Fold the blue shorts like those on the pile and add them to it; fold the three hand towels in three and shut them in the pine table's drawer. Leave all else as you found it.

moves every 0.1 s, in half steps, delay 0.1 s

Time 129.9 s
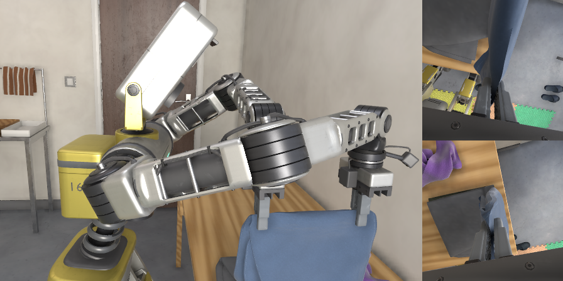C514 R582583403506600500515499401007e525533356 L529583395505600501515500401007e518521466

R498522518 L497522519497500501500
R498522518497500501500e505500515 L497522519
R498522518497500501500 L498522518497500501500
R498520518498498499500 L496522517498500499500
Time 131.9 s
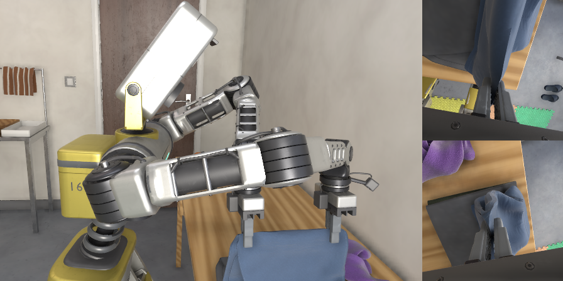C514 R580606423507599491515490402007e531540372 L527606415506599491514490402007e525524486

hold
L500500500
hold
hold
hold
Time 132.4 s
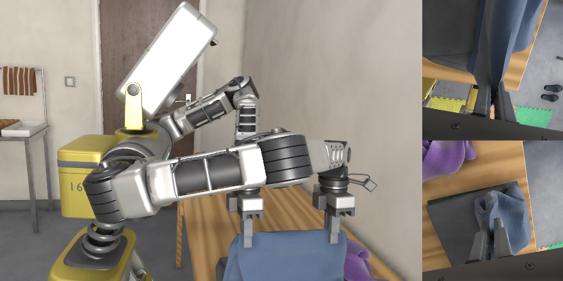C514 R579606423507599491515490402007e531540372 L526606415506599491514490402007e525524486

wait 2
R501510503 L499510502498498499500
R500522504497500501500 L500522504
R498528506 L498528506497500501500
R500524507497500498500 L497526508496500500500
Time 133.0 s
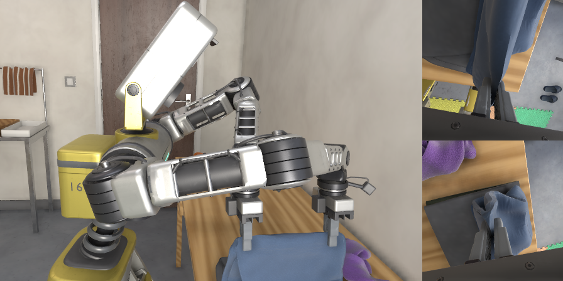C514 R579610424507599489514489402007e532542373 L526611416507599489515489402007e526525487

R499516513 L499518513
R497510519498500499500 L497510519
R497508524 L495506523
R497506524 L495506523498500499500
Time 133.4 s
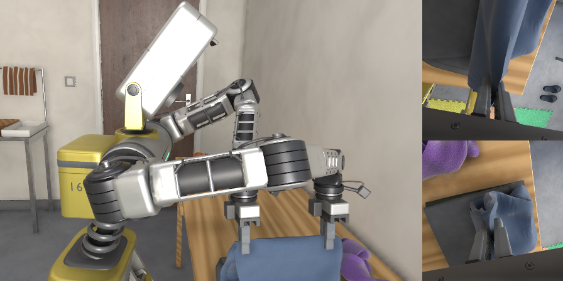C514 R579613427507599488514487402007e533543377 L526613419507599489515488402007e526526490

R497506524497500501500 L498506522
R498506522 L497506524497500501500
R498508522498500499500 L497506524
R498508522 L496508521498500499500
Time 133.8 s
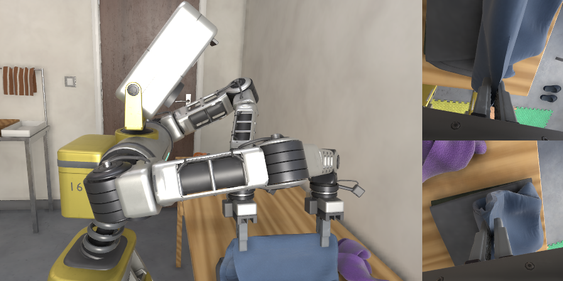C514 R578614432507599487514486402007e533544382 L525614424508599487515486402007e526525495

R498508522 L496508521e496492514
R498506522499498497500 L496506521e495492516
R498506522 L495508523498500499500e496496517
R498508522498500499500 L495508523
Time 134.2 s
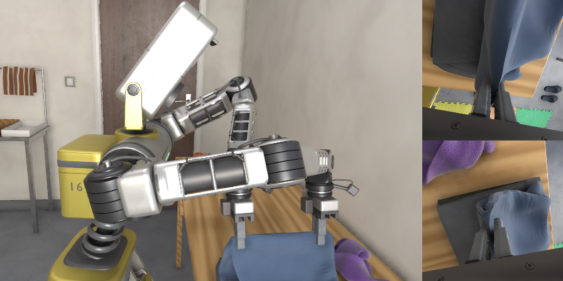C514 R577616438508599487514485402007e533546386 L524616430509599486514485402007e525524498

R498508522498500499500 L498508522
R498508522 L496508521
L497504512
hold
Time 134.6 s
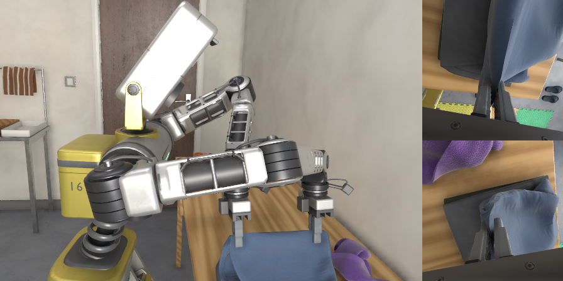C514 R577617441509599486514485402007e533547390 L524617433509599486514485402007e525524501

hold
hold
hold
L500500500498500499500
hold
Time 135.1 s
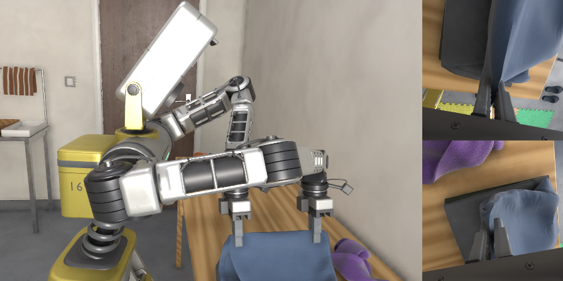C514 R577617441509599486514485402007e533547390 L524617433509599486514484402007e525524502

hold
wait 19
R501502503 L499500502
R498508511498500499500 L498506511
R497514519 L497514519
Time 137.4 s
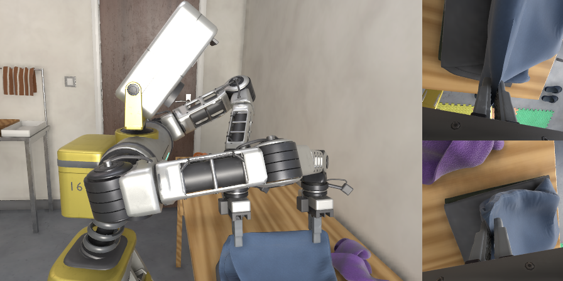C514 R576618443509599485514484402007e533547391 L524618435509598485514484402007e525524502

R497516524 L495516523500500500500
R498516522 L495516523
R498518522 L495516523
R497518524 L495516523
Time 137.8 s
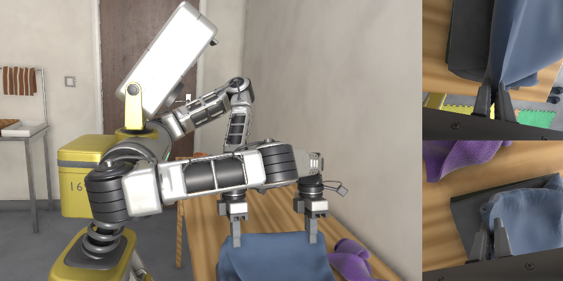C514 R576622447509599485514484402007e533550396 L523622439510598485514484402007e525526505

R497516524 L497516524e497500512
R498516522499500497500 L496516521
R496518521 L496516521499500497500
R496518521 L496518521
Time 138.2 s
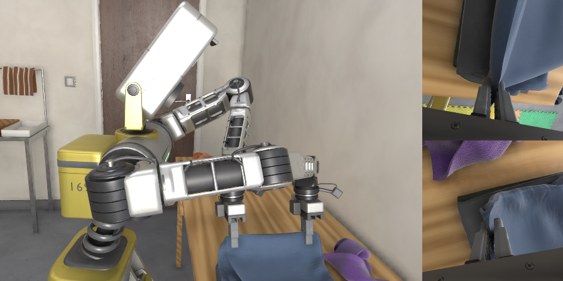C514 R575625452510598485513484402007e532553401 L522625444510598485514484402007e525526508

R498518522 L498520522
R498518522499498497500 L498518522
R499518521 L496518521498500499500
R497518519498500499500 L497518519e504524524
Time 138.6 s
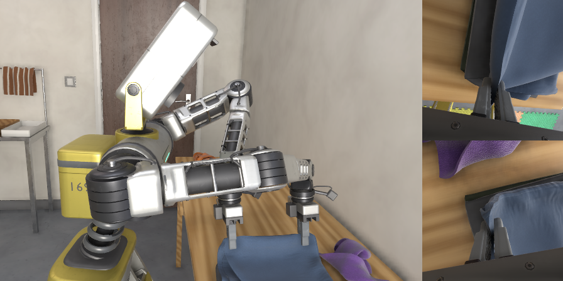C514 R574630457511598485514483402007e531557406 L521630449511598484513483402007e525529511

R499520521498500499500 L497518519e505530529
R499518521499500497500 L497518519498500499500e503528528
R499510513 L497512512e501516517
hold
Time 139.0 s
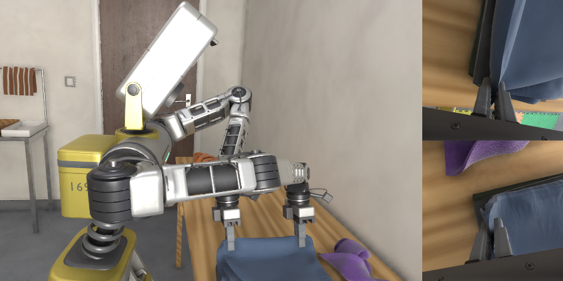C514 R574633460512598484513482402007e529560411 L521633452512598483513482403007e526534516

hold
L500498500
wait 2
R501500503502500501534 L500500504500500500533e500506507
R500500507503500499500 L498498506e499512516
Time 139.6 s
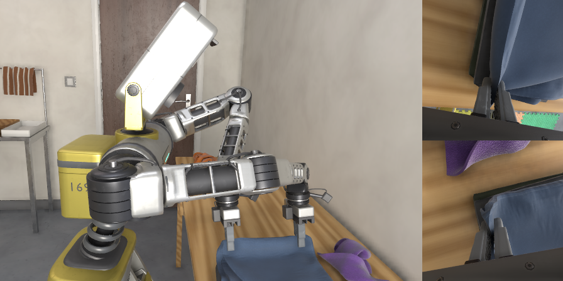C514 R574633460511598484513483402007e529560411 L521633452512598484513482402013e526534517

R499500509503498499500 L497498508e497514519
R497500508503498499500 L499498509e496512521
R498498506503500499500 L499498509e496506514
R498494506504500500514 L500494507502500501515e496498510
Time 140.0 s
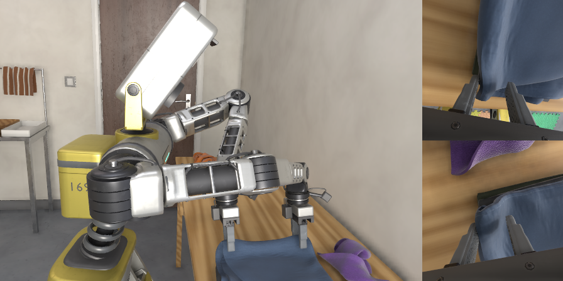C514 R574632462512598487514485402041e529560411 L521632454511598484513482403040e525537521

R500482504504500500500 L500482507503500499500
R499470502504500500500 L498470506503498499500
R498464503504500500500 L496464507504500500500
R499464502504500500500 L497464508
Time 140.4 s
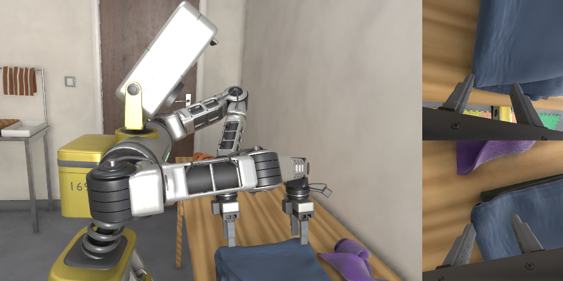C514 R573627463512599490514488402055e530556409 L520627456511598486514484402055e522533523

R499464502504498500500 L498464506502500501500
R497464501504498500515 L497462505503500502515
R497458482504500500500e506462468 L490456508506508502500
R498450463504500500500 L483450508506516502500
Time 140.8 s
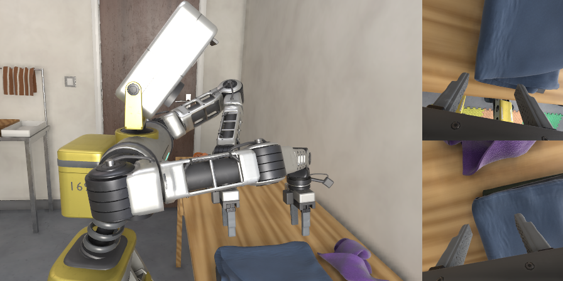C514 R573619462512599493515492401070e531550404 L519618457510599488511487401070e518527525

R497446453506500499500 L479448510507518504500
R495446452 L479448510507518504500e470470514
R497446453503500499500 L480448509507518504500
R496446455503500499500 L480446509507518504500
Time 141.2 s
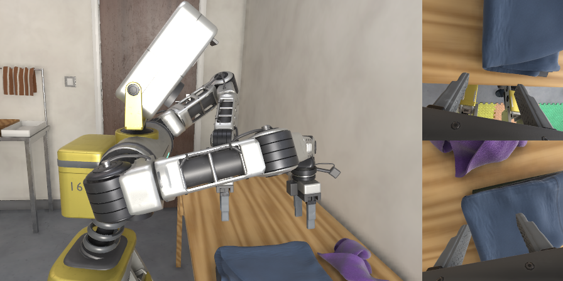C514 R572607452513599496515495401070e532541391 L514607459506599492498492400070e512521529

R496448455504500500500 L481446512507520504500
R497448453504500500500 L481448512507520504500
R498446451503498499500 L480448509507518504500
R497446453503498499500 L480448509508518503500
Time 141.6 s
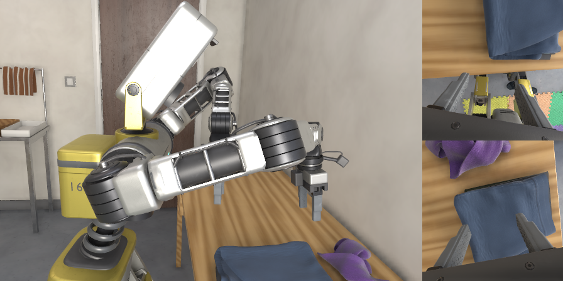C514 R572595441513599500515498401070e530534378 L510595461502600496484496401070e507518532

R496448455503500499500 L481448512508518503500
R496450457503500499500 L482452510505518503500e479486508
R498470473503500499500 L488470507503512502500
R499490490 L496490502
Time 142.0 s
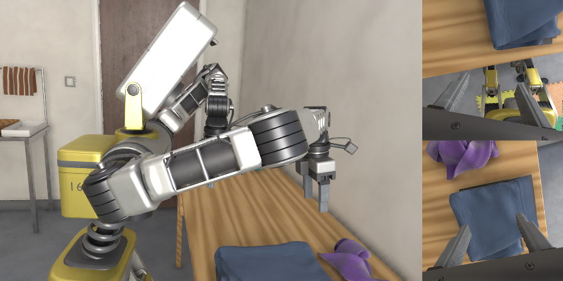C514 R571585433514599502515500401070e527530369 L506585463501600500472500404070e502515534

hold
hold
R488496474 L538510508500498500482
R478494448e481488448 L576520518499496497500
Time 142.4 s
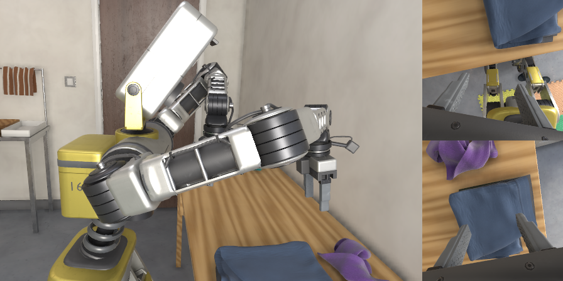C514 R569585429514599502515500401070e527529367 L512587465501600500473500404053e503517534

R476492437e475486439 L593524521
R473492438 L593524521498498496500
R473492438 L593524521499498494500
R473492438499500502500 L593524521499498494500e515522502
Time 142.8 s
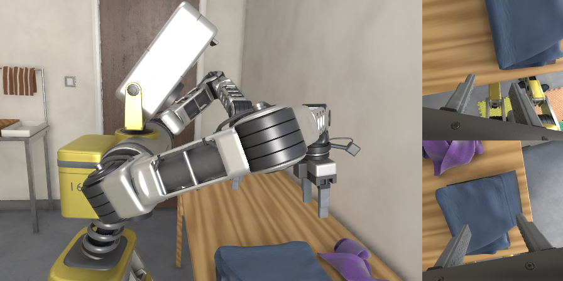C514 R564584417514599502515500401070e521528353 L529591469503600499474500403052e507524537

R474492436 L593524521499496494500e515518498
R473492438 L593524521e519520496
R475492439 L592524523500498496500e523522491
R475492439 L593524521500498496500e524522489
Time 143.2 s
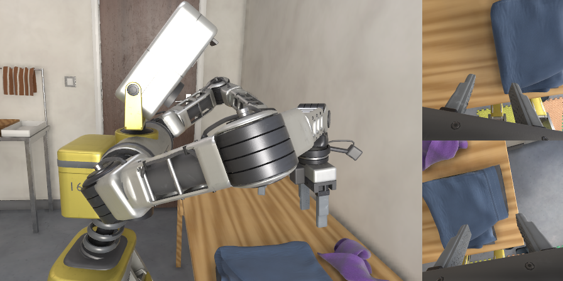C514 R559582404514599502515500401070e514528341 L549596474505600499476500403052e511529536

R473492438 L593522521499498494500e526524486
R474492441 L590524519499498494500e525522483
R478492460 L572532510e525520480
R484494480 L552540500499498497500
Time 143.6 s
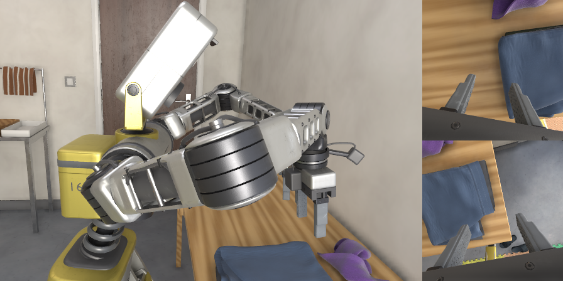C514 R553580392514599502515500401070e506530331 L567602477508600498477500403052e517534532

R487494491 L544544495
R485494493 L544544495499500497500
R484492492 L544542495500500496500
R485492490 L541542495500500496500
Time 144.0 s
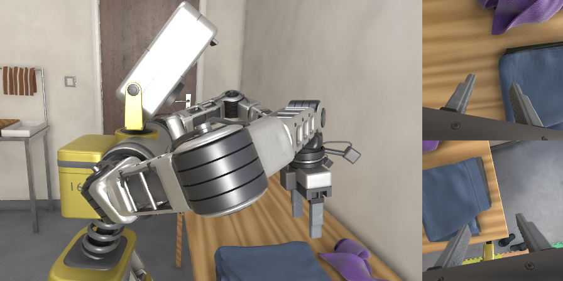C514 R550579390514599502515500401070e504530329 L577612477509600498478500403052e522539527

R485494490 L541542495
R485494490 L542544494499500497500
R485494490 L544544495
R484494492 L544542495499500497500e520530468
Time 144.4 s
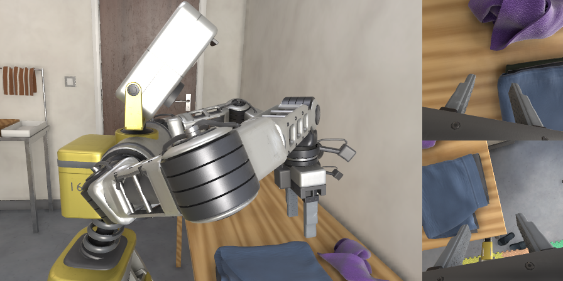C514 R547577388514599502515500401070e501531326 L586621476511599498478500402052e527546522

R484494492 L542542494e515528469
R485492490 L541544495499500497500e516532467
R487494491 L543544496499500497500
R487494491 L541540495
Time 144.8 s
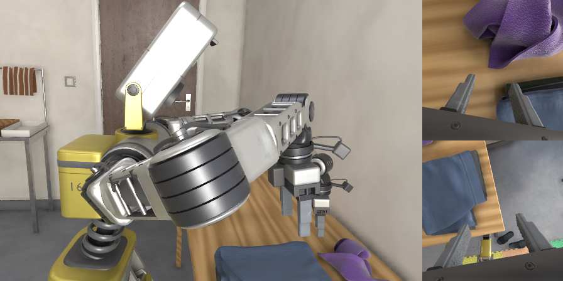C514 R544576386514599502515500401070e498531324 L595631475512599497478500402052e531554514

R492496495 L524524496499500497500
L508508498
hold
hold
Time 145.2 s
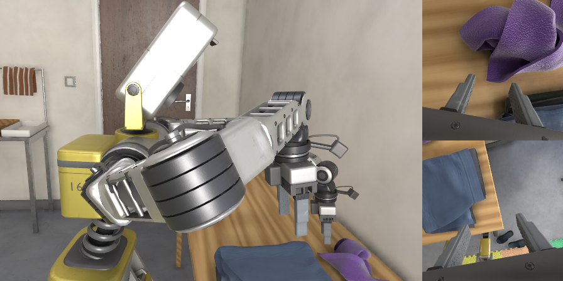C514 R543575386514599502515500401070e498531324 L598634474513599497478500403052e532557511

L499510497500516500506
L499518497501530503500
L499524497501536503500
L499524494501536503500
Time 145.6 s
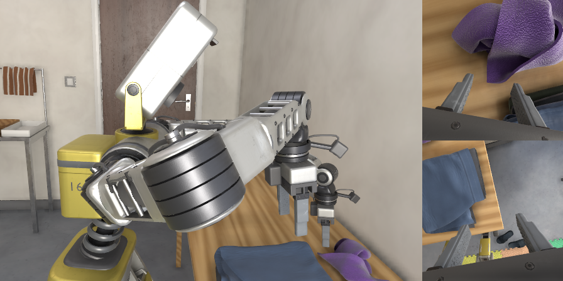C514 R543575386513599502515500401070e498531324 L598637474511599495461500408058e533560511

L499524494501536503500
L500526496502534501500
L502526497502520501500
L501526498
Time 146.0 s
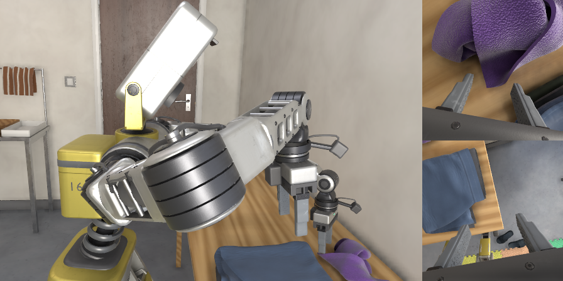C514 R543575386513599502515500401070e498531324 L598642473509599494441500419058e533565508

L501526498
L503524499500500500500
L503516499
hold
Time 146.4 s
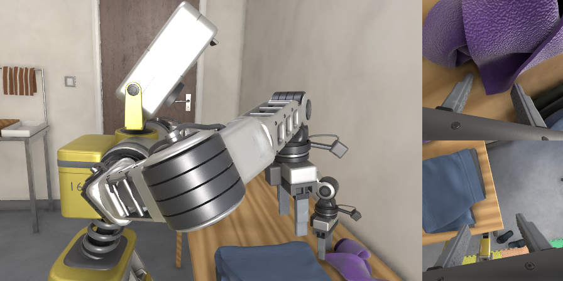C514 R543575385513599502515500401070e498531324 L599647472508599494441500419058e533569506

hold
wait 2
L500504500
L500508500
L500508500
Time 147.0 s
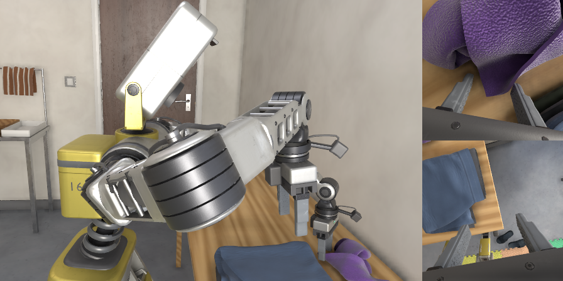C514 R543575386513599502515500401070e498531324 L599648472508599494441500419058e533569506

L500506500
L501506498
L501508498
L500508500
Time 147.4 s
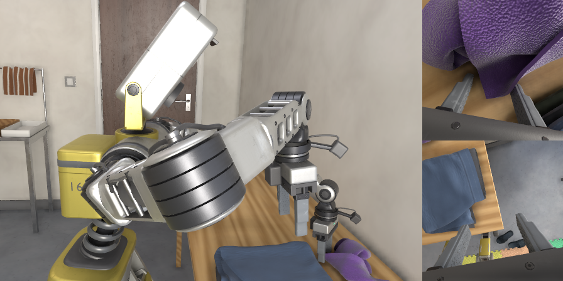C514 R543575386513599502515500401070e498531324 L599649472508599494441500419058e533570505

L500508500
L501508498
L501510498
hold
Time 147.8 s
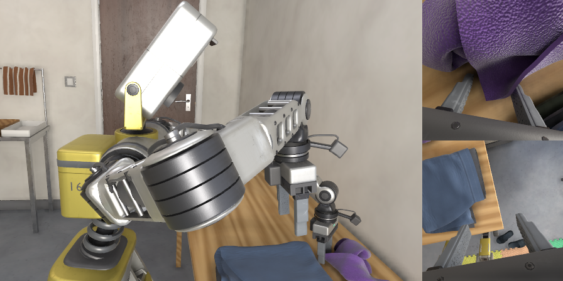C514 R542575386514599502515500401070e498531324 L599650472508599494441500419058e533571504

hold
L501508498
hold
hold
L501508498498502499485
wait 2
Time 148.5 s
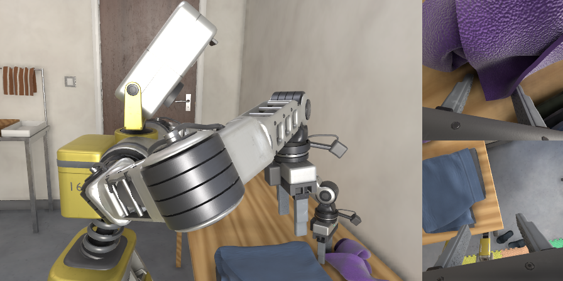C514 R542575385514599502515500401070e498531324 L599650472508599494441500419043e533571504

L498506499500500500500
L498506499500500500490
L499508497500500500490
L500508500500500500495
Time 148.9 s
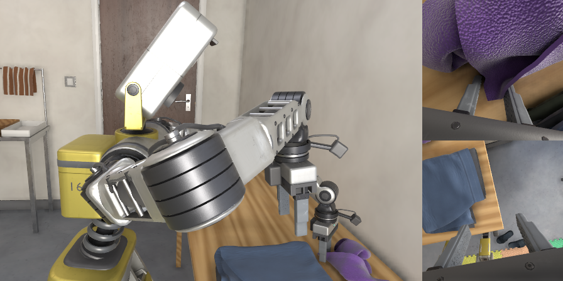C514 R543575385514599502515500401070e498531324 L599650472508599494441500419033e533571504

hold
hold
hold
L502508501500500500490
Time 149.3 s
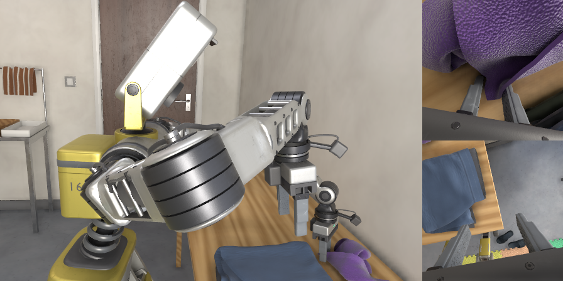C514 R542575385514599502515500401070e498531324 L599650472508599494441500419029e533571504

L502508501500500500490
L502508501500500500495
hold
hold
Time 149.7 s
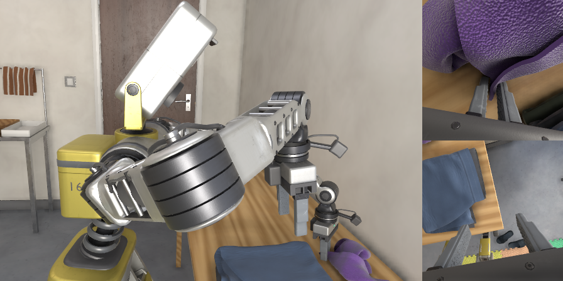C514 R542575385514599502515500401070e498531324 L599650472508599494441500419015e533571504

hold
L500508500500500500493
L500508500500500500493
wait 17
L500510500
hold
L500508500
hold
hold
hold
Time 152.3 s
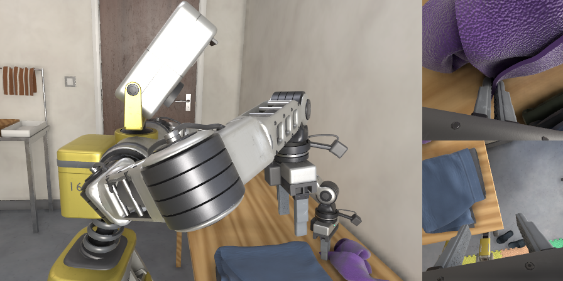C514 R542575385514599502515500401070e498531324 L599650472508599494441500419007e533571504

hold
hold
hold
hold
hold
hold
hold
L500510500
hold
L500508500
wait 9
L500510500
hold
L500508500
hold
hold
hold
hold
hold
hold
hold
L503490499497500498500
L506478499496500495500
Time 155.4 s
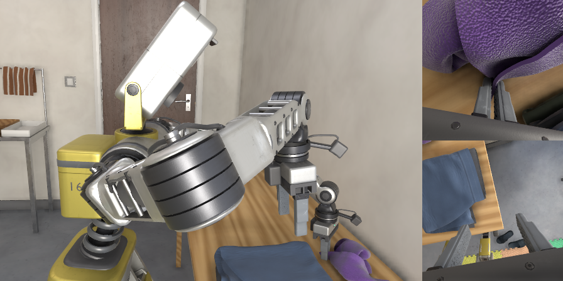C514 R543575385513599502515500401070e498531324 L599650472508599493441500420006e533571505

L508466498497500493495
L507462497496500495500
L507462497496500495500
L507464497496500495500
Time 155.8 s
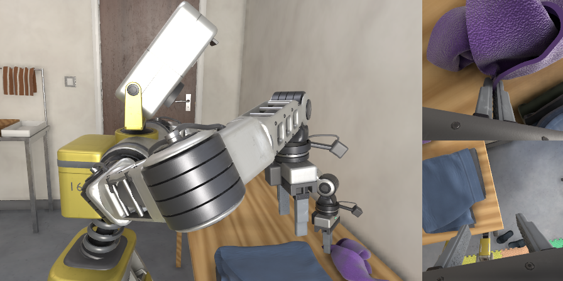C514 R543575385513599502515500401070e498531324 L601642472513599491441500419004e533566509

L507464497496500495500
L507462497
L507464497498500496500
L507466497496500495500
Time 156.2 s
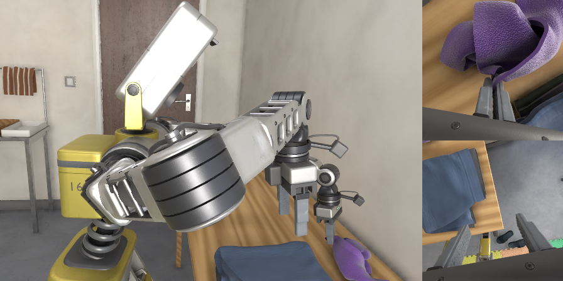C514 R543575385513599502515500401070e498531324 L602634471516598489441500419004e532562511

L503478499
hold
hold
hold
hold
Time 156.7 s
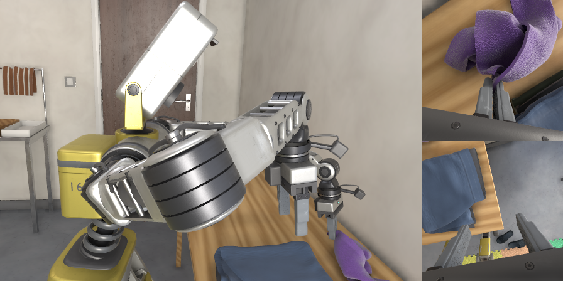C514 R543575386513599502515500401070e498531324 L603631471517598487441500419004e532561513

hold
R503506507500494496490 L506470502498498496500e498478506
R507510512502488494500 L511440502495496492500e495464516
R506512513503486492500 L512424503494494491500e493462519
R509512513503488492500 L511430502494494491500e490464520
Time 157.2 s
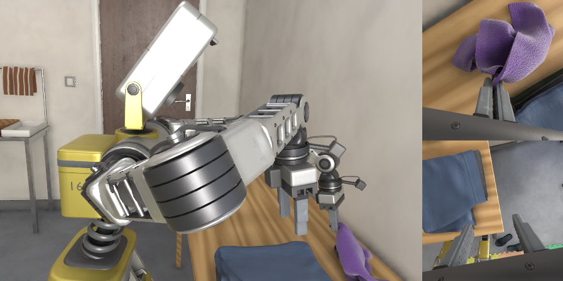C514 R544577387517598504522500402060e498532324 L604621471522596485443500418004e531555515

R510510514503488492500 L512428503492494490500
R508512514503486492500 L511428502492494490500
R508512514501486491500 L512428503494494491500
R509512513503486492500 L511428505494494491500
